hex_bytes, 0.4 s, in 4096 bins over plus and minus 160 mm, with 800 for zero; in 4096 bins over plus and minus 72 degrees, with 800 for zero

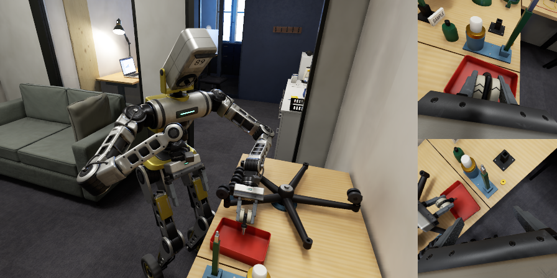R -43 505 631, 27 91 -32, -76 0 -65, 110. L 150 649 675, -19 64 -74, -97 0 24, 42. Base. Camera 767, 1 44 90, 100 -3 0

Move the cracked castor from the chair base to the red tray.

8008008008008008000006E67BBA9A800800800B43800800800
